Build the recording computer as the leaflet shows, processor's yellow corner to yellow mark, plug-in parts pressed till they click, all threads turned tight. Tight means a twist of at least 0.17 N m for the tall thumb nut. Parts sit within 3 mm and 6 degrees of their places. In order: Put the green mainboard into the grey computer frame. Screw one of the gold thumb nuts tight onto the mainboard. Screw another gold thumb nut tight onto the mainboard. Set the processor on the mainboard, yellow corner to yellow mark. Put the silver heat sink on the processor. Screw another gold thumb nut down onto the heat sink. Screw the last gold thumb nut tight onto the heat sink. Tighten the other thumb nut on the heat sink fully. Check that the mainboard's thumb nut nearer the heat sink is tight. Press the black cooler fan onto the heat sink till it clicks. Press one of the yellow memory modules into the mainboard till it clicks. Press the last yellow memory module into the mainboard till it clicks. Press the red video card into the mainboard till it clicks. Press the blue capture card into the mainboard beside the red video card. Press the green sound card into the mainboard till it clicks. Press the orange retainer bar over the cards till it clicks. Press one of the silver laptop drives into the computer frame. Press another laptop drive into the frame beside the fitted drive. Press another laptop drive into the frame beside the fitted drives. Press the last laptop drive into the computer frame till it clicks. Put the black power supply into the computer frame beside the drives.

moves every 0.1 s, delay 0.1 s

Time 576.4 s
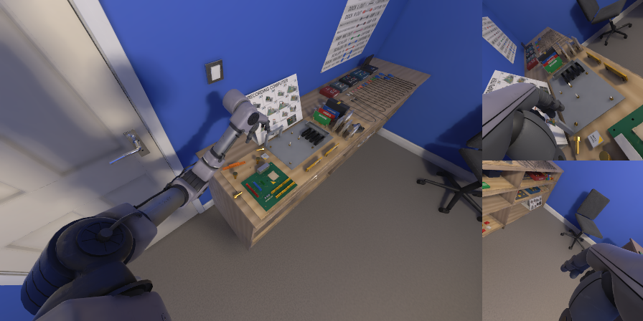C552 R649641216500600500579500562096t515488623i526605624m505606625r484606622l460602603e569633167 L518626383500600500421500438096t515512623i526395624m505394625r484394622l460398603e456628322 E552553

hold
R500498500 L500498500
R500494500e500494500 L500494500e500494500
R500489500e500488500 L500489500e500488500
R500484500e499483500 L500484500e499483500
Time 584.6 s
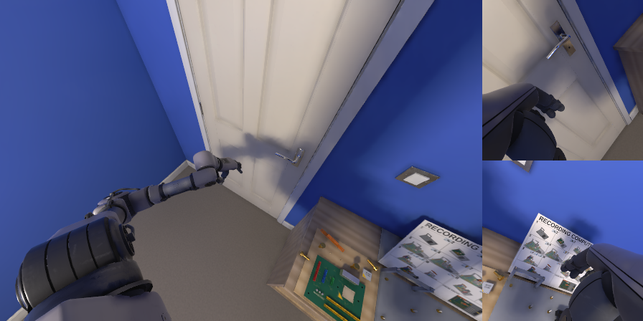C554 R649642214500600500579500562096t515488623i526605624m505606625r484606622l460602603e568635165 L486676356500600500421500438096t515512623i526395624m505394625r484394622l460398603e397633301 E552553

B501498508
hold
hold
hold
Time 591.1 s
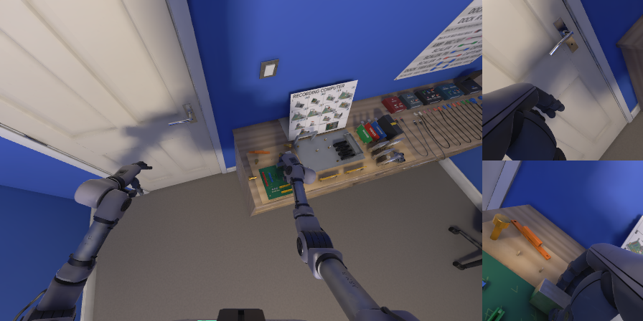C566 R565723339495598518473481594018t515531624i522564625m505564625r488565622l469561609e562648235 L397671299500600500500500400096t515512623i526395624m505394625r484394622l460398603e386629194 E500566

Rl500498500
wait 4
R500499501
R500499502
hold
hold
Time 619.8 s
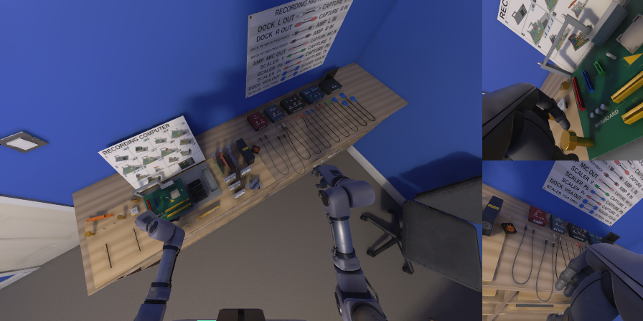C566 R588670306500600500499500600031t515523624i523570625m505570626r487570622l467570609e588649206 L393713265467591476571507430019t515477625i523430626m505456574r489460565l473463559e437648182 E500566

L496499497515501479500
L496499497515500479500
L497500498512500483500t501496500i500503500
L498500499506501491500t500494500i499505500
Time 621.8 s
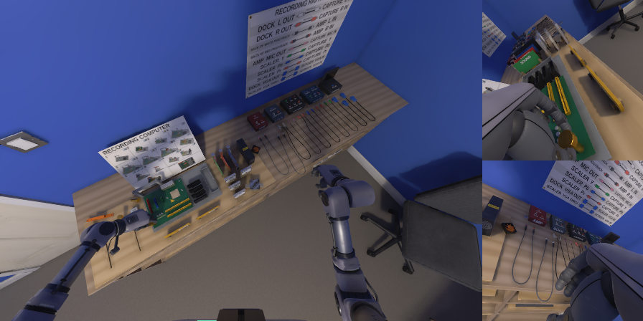C566 R588670306500600500499500600031t515523624i523570625m505570626r487570622l467570609e587649206 L393713265499600500419499441008t514469624i522436626m505456565r488459557l473462553e381617189 E500566

L502499501499546499500t501491498i499509497
L501499501499526500500t500498500i500501500m500500501r500500501l500500501
L500499501499501500500t500500499i500499500
L499500500499473500500t500500499i500499500
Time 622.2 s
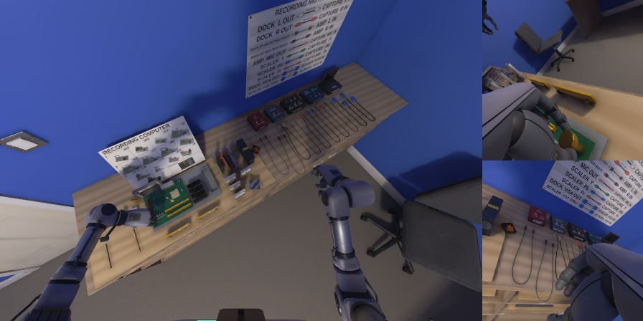C566 R588670306500600500499500600031t515523624i523570625m505570626r487570622l467570609e587649206 L393713266500600501400500499010t515471625i522436626m505456564r488458557l473461552e386626200 E500566

L499500500499453500500i500499500
L498500498500445500500t500501500i500499500
L499501498501447501500t500503501i500497500
L499501498501454500500t500503500i500497499
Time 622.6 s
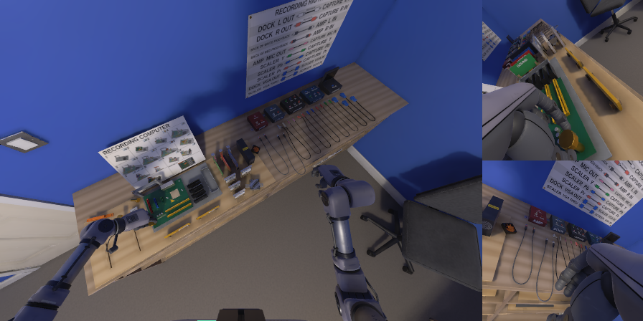C566 R588670306500600500499500600031t515523624i523570625m505570626r487570622l467570609e588649206 L393713266500600499416499446011t514472624i522434626m505456565r488458557l473461553e381618191 E500566

L501500499501460500500i500498499
L500499499501462500500t500502500i500499500m500500504r500501503l500501503
L501500499501462501500t501501500m500500506r500501505l500501505
L501500499501462501500m500500506r500501506l500501505
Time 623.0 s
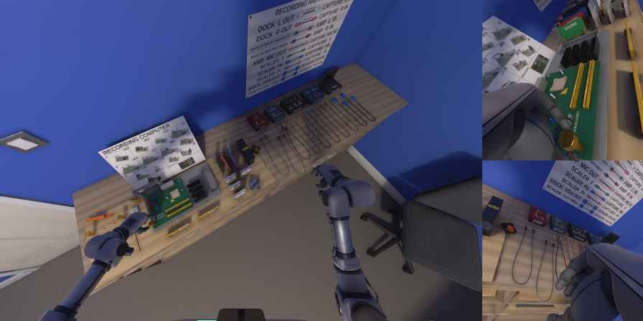C566 R588670306500600500499500600031t515523624i523570625m505570626r487570622l467570609e588649206 L392713265501600498463499407016t514475624i522431625m505456565r488459558l473462553e386617178 E500566

L501500499501461501500i500501500m500500505r500501505
L501501498501458501500m500500504l500500502
L500501499501454502500r500500502
L501501500500449502500
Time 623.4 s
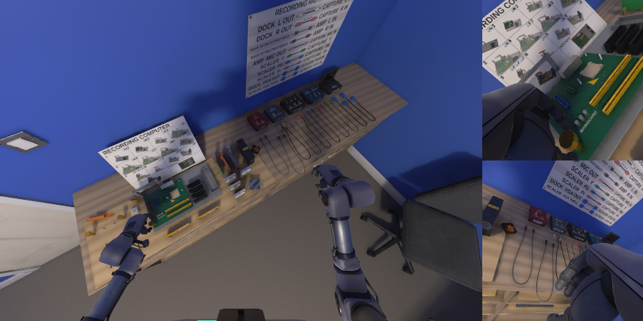C566 R588670306500600500499500600031t515523624i523570625m505570626r487570622l467570609e588649206 L393713264501600499526499404016t515475624i522432625m505457573r489460565l473463559e400626169 E500566

L501500500500445501500r500500501
L501500500500444501500
L501500499500444502500i500501500
L502500500499443502500t500497500i500504500
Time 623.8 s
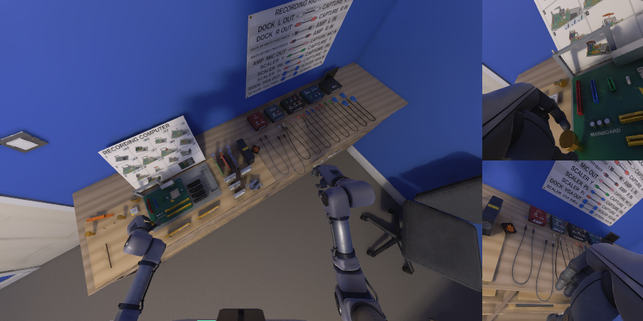C566 R588670306500600500499500600031t515523624i523570625m505570626r487570622l467570609e587649206 L393713264501600500586499449016t515475624i522432625m505456574r489460566l473463559e419639172 E500566

L503500500499445501500i500504500
L502499500499464501500t500497500i500505500
L501500500499488501500t500497500i500505500
L499501499499517501500i500500499
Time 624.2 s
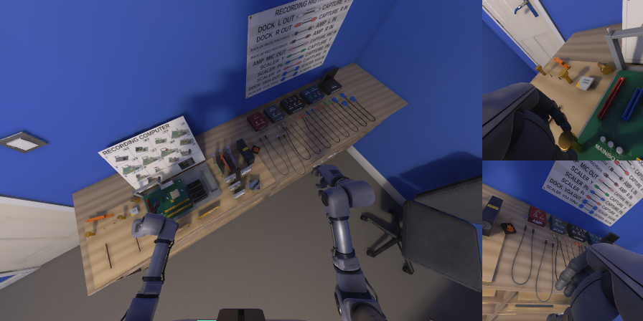C566 R588670306500600500499500600031t515523624i523570625m505570626r487570622l467570609e587649206 L394713264500600501600499509011t515472624i522435626m505456574r489460566l473463559e431648186 E500566

L499501499499540500500t500501500i500502499
L498500498499553500500t500496499i499507498r500500499
L498499500500557500500t501491498i499513497m500500497r500500497l500500498
L499499501501557500500t501487496i499516495
